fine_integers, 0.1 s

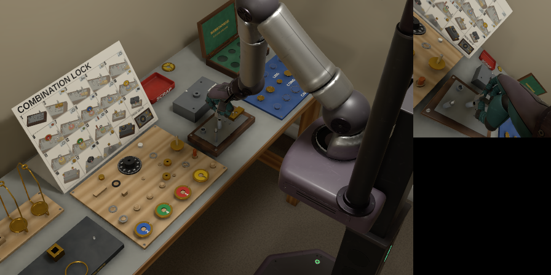R 484 -69 86, 3 -12 -99, 100 -8 4, 2, tips 18 34 106, 18 58 108, 6 45 63, -10 43 56, -22 42 51. Base. Camera -231 985 1272, 41 -57 -71, -81 -59 0
48429,-6947,8631,22246,20566,-950,210,1751,3410,10588,1837,5754,10784,627,4485,6280,-995,4297,5571,-2191,4183,5108,0,0,0

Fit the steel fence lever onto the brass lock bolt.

47579,-11203,7878,22233,20571,-859,0,1783,4256,10154,1999,4865,10321,627,4487,6271,-1005,4323,5547,-2154,4186,5121,-14,-4,0
